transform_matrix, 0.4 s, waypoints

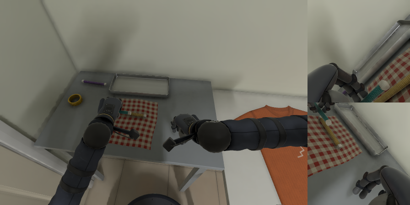R 372 -106 63, 0 1 -100, 97 24 0, 34, tips 15 22 125, 23 71 125, 6 72 126, -10 40 66, -21 39 59. L 493 138 61, 44 13 -89, -89 18 -41, 7, tips 16 -34 124, 25 -57 126, 7 -56 125, -10 -43 56, -22 -41 51. Base. Camera 124 -4 583, 62 -2 -79, -4 -100 0
right matrix: -0.241 0.971 0.000 0.372 0.970 0.241 0.011 -0.106 0.011 0.002 -1.000 0.063; gripper: 0.034; thumb: 0.015 0.022 0.125; index: 0.023 0.071 0.125; middle: 0.006 0.072 0.126; ring: -0.010 0.040 0.066; little: -0.021 0.039 0.059
left matrix: -0.109 -0.893 0.436 0.493 -0.975 0.181 0.127 0.138 -0.193 -0.411 -0.891 0.061; gripper: 0.007; thumb: 0.016 -0.034 0.124; index: 0.025 -0.057 0.126; middle: 0.007 -0.056 0.125; ring: -0.010 -0.043 0.056; little: -0.022 -0.041 0.051
base: 0.000 0.000 0.000

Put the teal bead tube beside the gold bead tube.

right matrix: -0.241 0.971 -0.001 0.373 0.971 0.241 0.003 -0.106 0.003 0.000 -1.000 0.062; index: 0.024 0.071 0.125
left matrix: -0.102 -0.867 0.487 0.487 -0.978 0.177 0.112 0.081 -0.183 -0.465 -0.866 0.029; gripper: 0.000; thumb: 0.016 -0.047 0.120; index: 0.023 -0.052 0.123; middle: 0.006 -0.050 0.122; little: -0.021 -0.041 0.051
